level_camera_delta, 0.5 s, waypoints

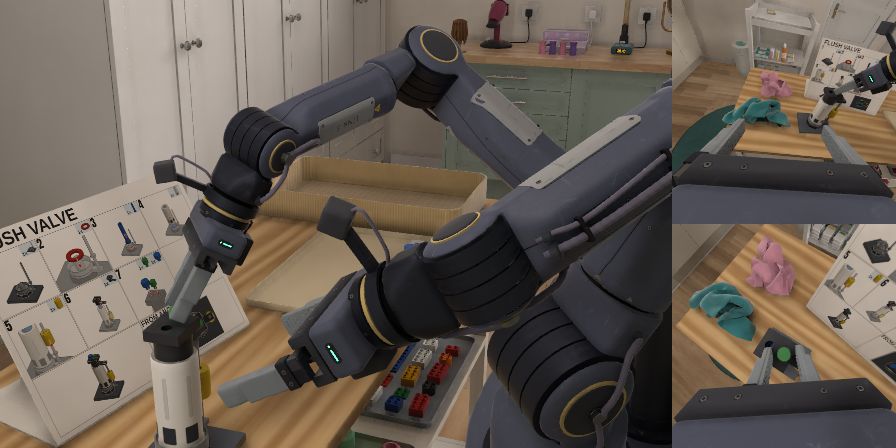R -198 446 934, -48 87 -16, -30 1 95, 33. L -65 369 666, -77 52 37, 39 -8 92, 110. Base. Camera 670, 0 35 94, 100 1 0

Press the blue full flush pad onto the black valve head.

R530480570500519500515 L500500500 B500500500
